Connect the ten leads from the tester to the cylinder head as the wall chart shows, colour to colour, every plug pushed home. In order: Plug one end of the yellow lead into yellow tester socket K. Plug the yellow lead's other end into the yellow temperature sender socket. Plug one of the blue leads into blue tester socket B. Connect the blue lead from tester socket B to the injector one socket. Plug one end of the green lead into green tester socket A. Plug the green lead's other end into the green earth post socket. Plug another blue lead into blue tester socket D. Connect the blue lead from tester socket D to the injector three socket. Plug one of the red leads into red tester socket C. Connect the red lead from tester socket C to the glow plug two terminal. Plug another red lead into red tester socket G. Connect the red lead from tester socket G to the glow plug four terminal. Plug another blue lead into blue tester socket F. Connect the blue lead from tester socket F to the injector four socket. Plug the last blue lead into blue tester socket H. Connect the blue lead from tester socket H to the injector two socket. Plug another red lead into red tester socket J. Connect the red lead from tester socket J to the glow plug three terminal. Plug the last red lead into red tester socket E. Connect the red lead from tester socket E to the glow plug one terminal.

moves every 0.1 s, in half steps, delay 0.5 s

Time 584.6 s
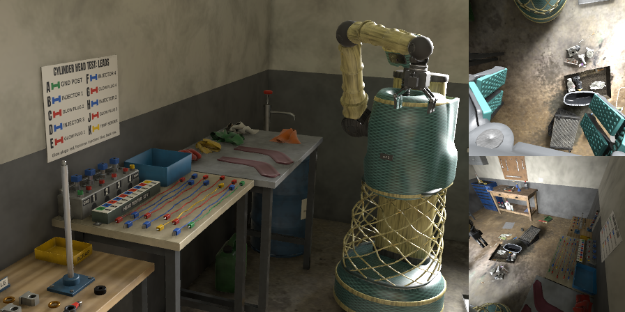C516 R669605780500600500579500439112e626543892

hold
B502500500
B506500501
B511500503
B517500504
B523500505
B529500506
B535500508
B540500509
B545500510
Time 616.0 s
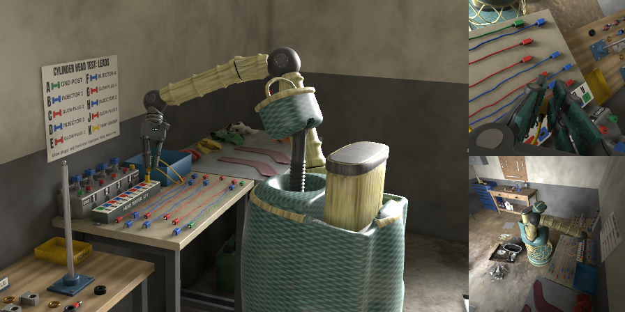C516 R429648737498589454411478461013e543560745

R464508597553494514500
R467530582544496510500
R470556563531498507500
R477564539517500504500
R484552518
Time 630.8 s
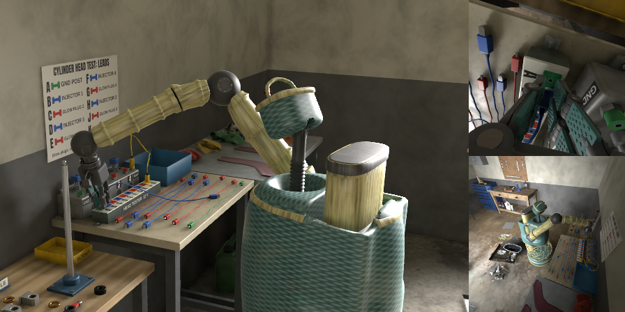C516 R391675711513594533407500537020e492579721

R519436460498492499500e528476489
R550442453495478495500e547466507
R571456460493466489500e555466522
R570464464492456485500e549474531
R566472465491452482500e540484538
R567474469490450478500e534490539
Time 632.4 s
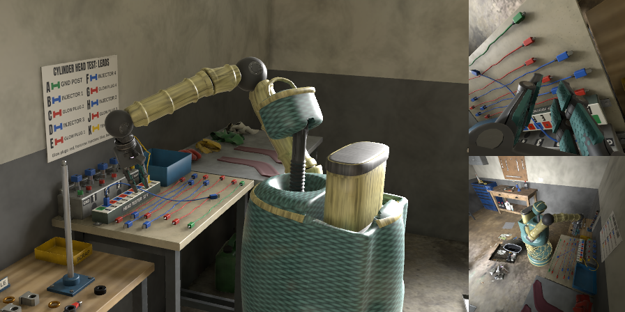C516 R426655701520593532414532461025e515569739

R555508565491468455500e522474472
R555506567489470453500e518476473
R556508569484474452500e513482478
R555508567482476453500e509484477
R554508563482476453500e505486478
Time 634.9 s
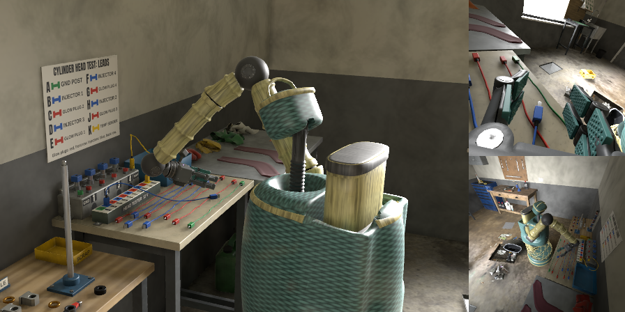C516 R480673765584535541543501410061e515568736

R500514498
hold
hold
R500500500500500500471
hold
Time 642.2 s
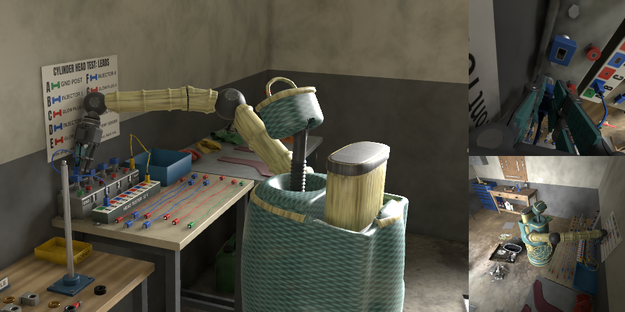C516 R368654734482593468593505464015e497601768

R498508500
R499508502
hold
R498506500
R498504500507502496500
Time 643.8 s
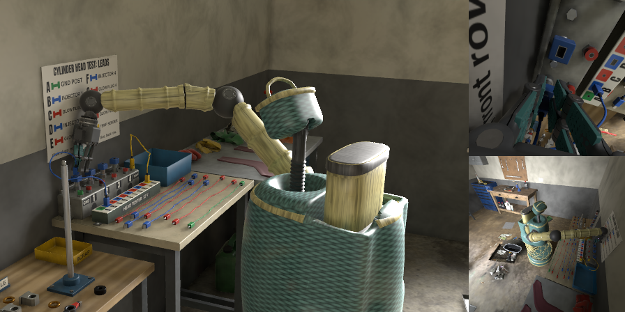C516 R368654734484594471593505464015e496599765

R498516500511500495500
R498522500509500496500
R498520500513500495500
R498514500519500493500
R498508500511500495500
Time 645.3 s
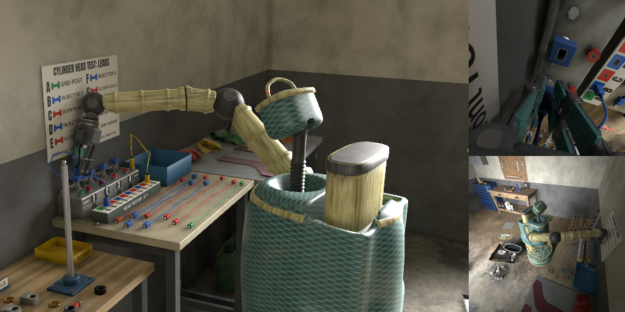C516 R368655734483594470593505464015e496601766

hold
hold
hold
hold
R500496500500500498500
R506470507
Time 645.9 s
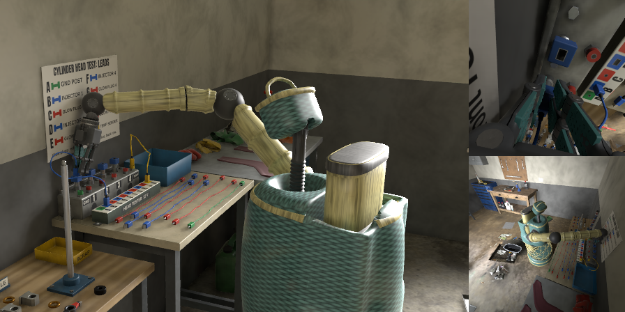C516 R368655734483594469593505464016e497600767

R513436511
R518402508
R520384499
R522380499
R525382502501502498500e510470473
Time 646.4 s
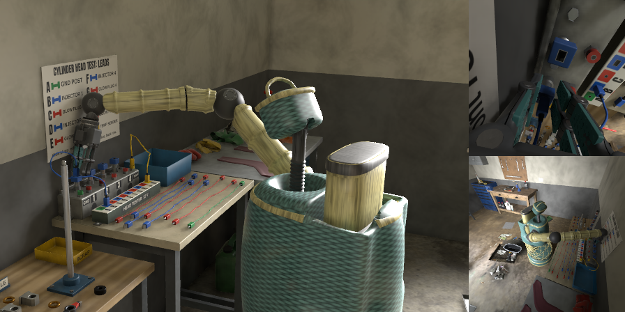C516 R368654734483594470593505463025e497600767

R535406502502514491500
R547432497502528483500
R557458488501538477500
R561480481500544475500
R563494479500546475500
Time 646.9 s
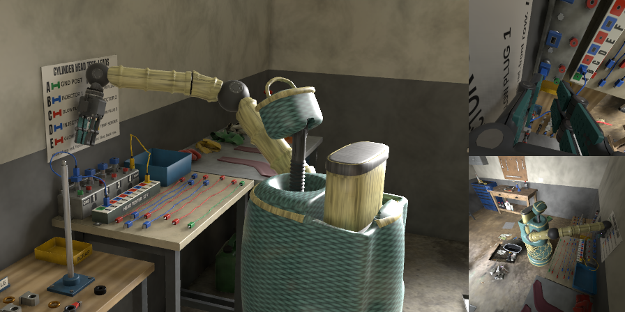C516 R373626736483594470593505463025e501592762

R565498478498548476500
R566500476496548476500
R566500476494548477500e550470496
R566500476493548479500
R567502478491548482500
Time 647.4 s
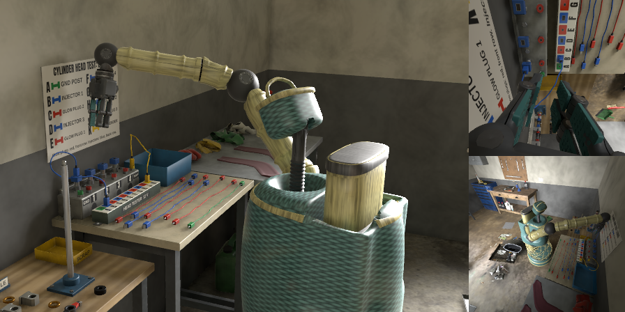C516 R387613734491596475576491436025e509581756

R566506476489550482500
R564512474489548482500
R562520475487548482500
R560528477484548483500
R559534479482546484500
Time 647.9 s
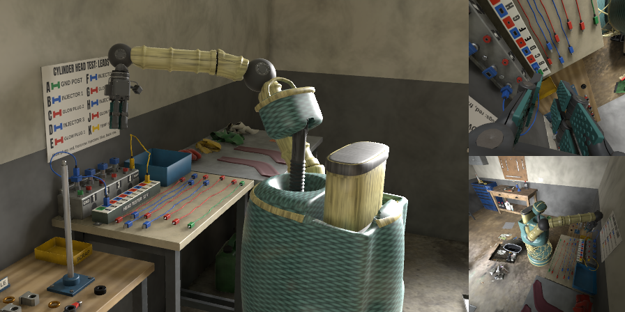C516 R405613728499596473537475410025e523572753

R555540480480546484500
R553544481478546485500
R553544481477546483500
R553544481475544483500
R551544479473542484500
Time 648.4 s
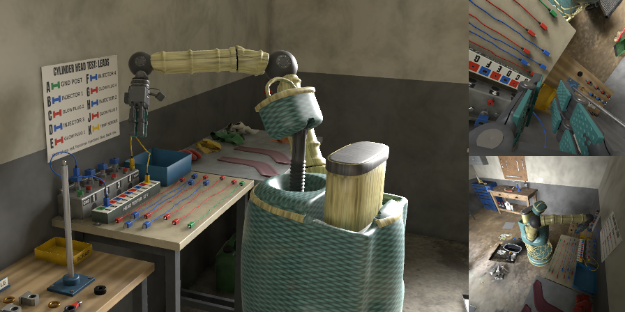C516 R424619720498592460484460410025e545563753

R551544481471540482500e558518542
R551544481471540482539e558538570
R551544481469538481500e559554589
R553542481468536479500e558564593
R551542481468536479500e555564583
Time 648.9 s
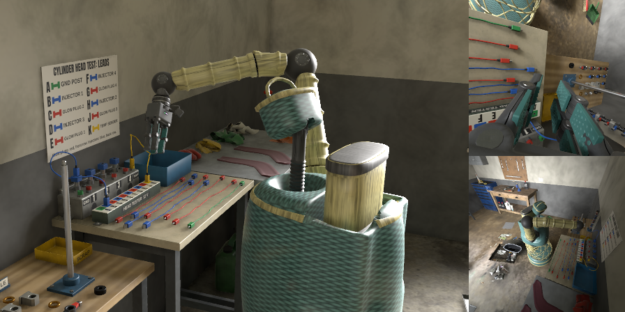C516 R437630716491583445447449432025e559562756

R549544482468534479500e554552561
R547546480466532478500
R543548481465532474500
R538550487467530473500
R536554489467528473500
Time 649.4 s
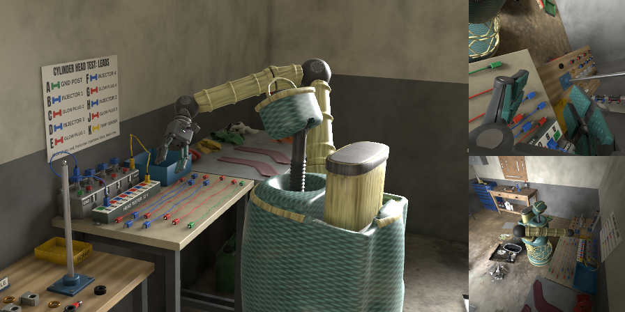C516 R451642710482567428419448473064e574573774

R533558490466528471500
R527560491468528469500
R526566489472524470500
R526566488477520473500
R517542494486510485500
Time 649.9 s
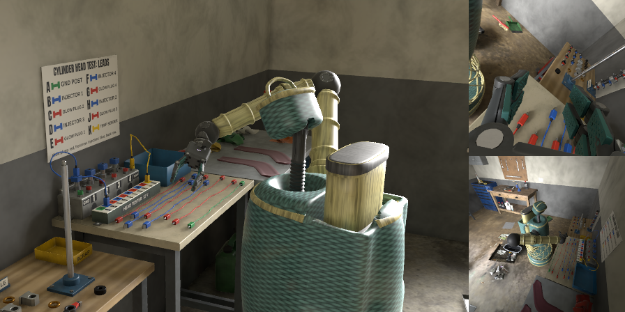C516 R463656706471548417407467514064e586585787

hold
hold
R500500498502500500500
R498502499500500500463
R494512491500498500500
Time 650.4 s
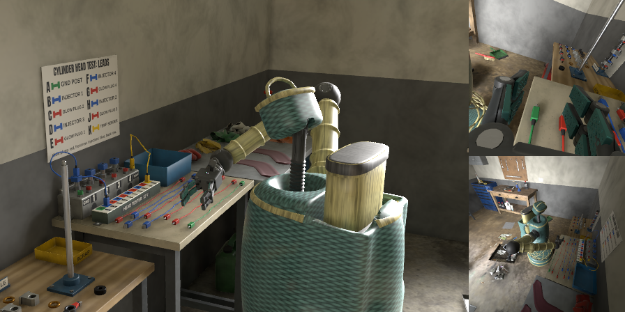C516 R471672703463534414408500540064e589598798

R490526484502496500500
R492540485502496500500
R496544493502496500500
R500538498
R500526498
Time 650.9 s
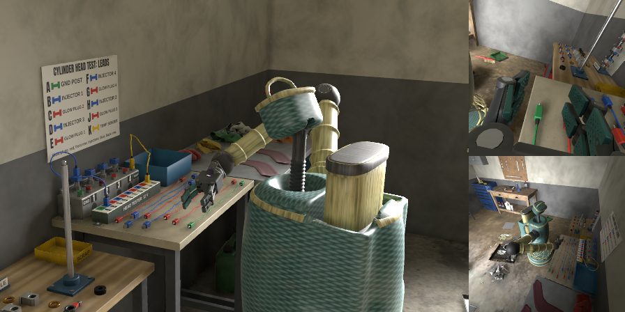C516 R471673703463533413408500540052e589599799

R500516498
hold
hold
R500500498500500500473
hold
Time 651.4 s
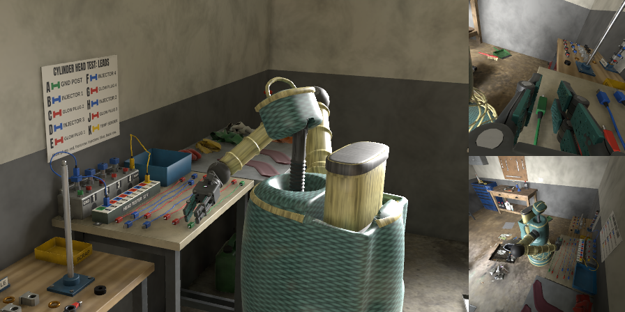C516 R469683700466535413407500537027e579602802

R500500500
hold
hold
R500500500
hold
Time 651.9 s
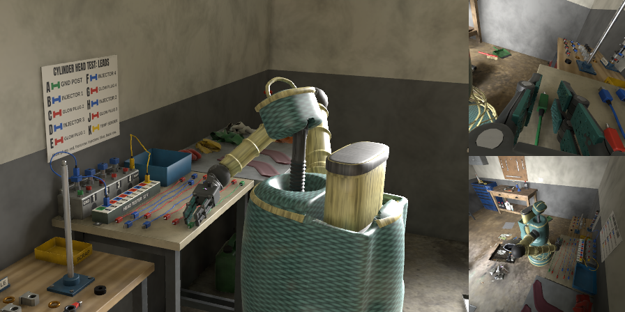C516 R469685700465535413407500537015e578604803

hold
R493470498504500499500
R485442497508502498500e520450462
R481428497522506497500e530424439
R479426497532510496500e535404415
R470426495539512492500e523388391
R451426491547514489500e499380369
R432442492549514488500e467384358
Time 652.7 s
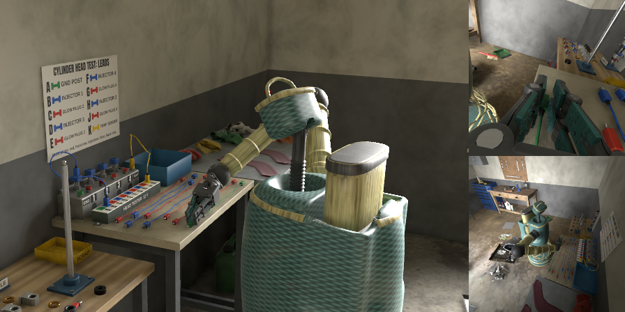C516 R469683701465535413407500537013e579602802

R418470491546512487500e433402362
R409492491543512483500e407424372
R403502491543510481500e392440378
R402504487543508481500e380456381
R398506486544506477500e370474390
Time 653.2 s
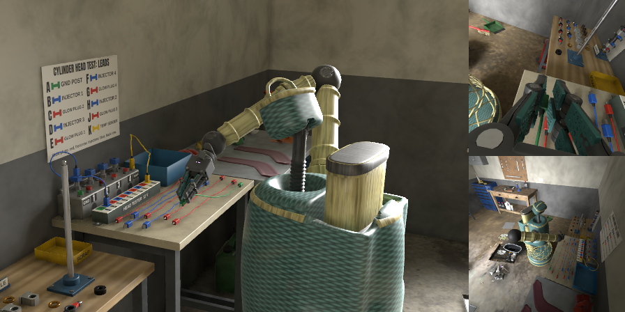C516 R461663700461561431410493544013e585575777

R394508487545504473500e356494401
R392508487544500471500e349514422
R394508489544498471500e345532439
R396512495544494471500e346544426
R400520502542492469500e353552404
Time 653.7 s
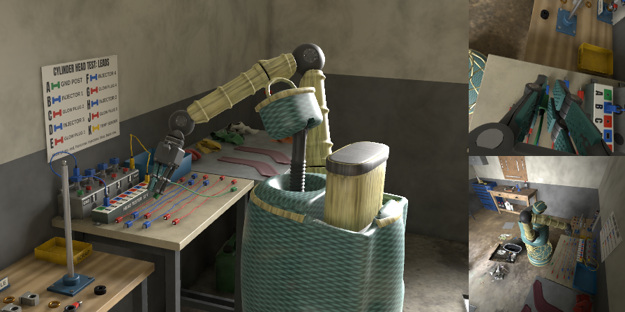C516 R437659697469589466413487548013e560556742

R408532512540492470500e363560404
R415542525537490473500e373570434
R433544531523492484500e405564488
R453538528509496494500e442548516
R478520518e473524515
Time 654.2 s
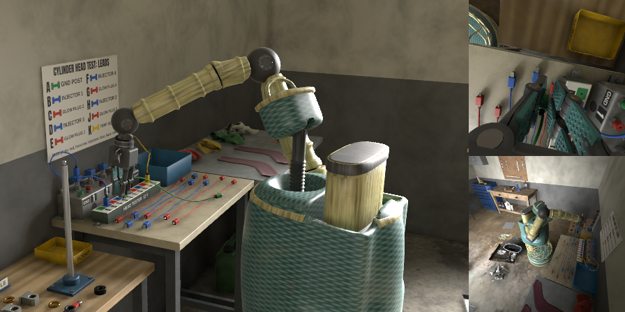C516 R406661695497599510410493542013e513563715

R491508506
hold
hold
R502500501500500500500
hold
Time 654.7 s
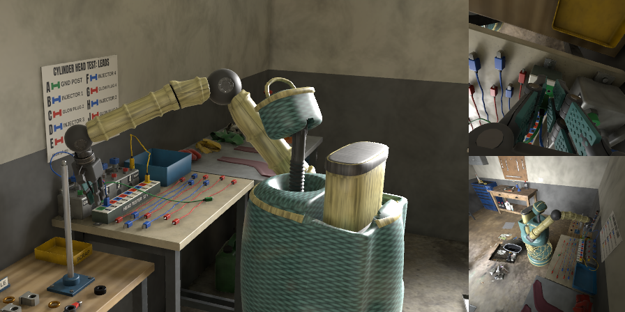C516 R388669700512594531407500537013e492576709

R501502504
R501510506
R504514509
R506512509
R504510507
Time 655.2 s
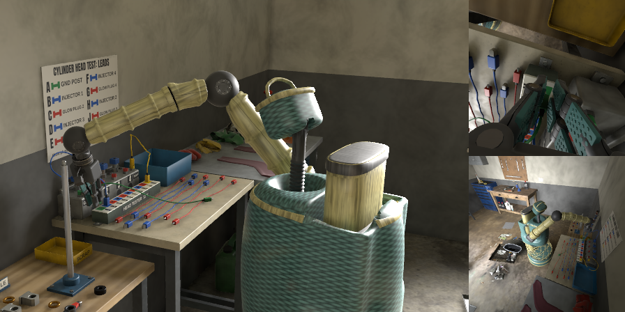C516 R387670701512594531407499536013e491577709

R501508504
R500510500
R500516500
R500520500
R500522500
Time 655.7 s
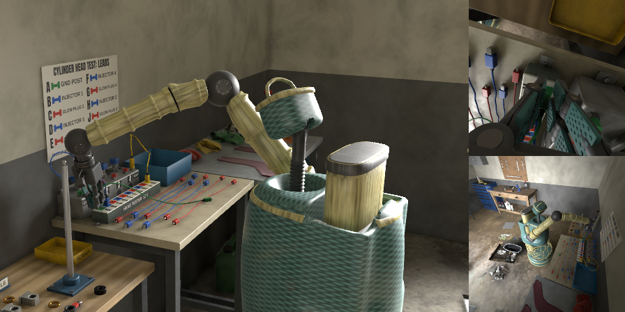C516 R388673703512594531407499536013e491577710

R500524500
hold
R500512502
R500506502e500502516
R500502500
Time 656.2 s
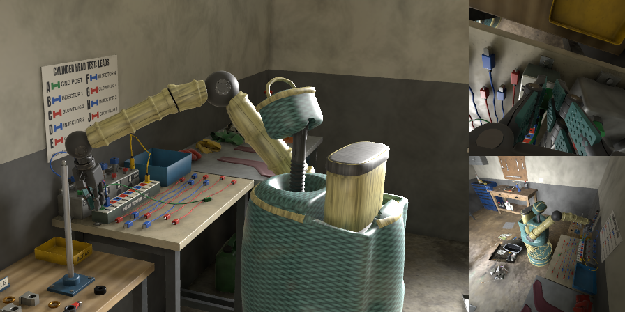C516 R388674703512594532407499536013e490578709

hold
hold
hold
R500502500498500500510
hold
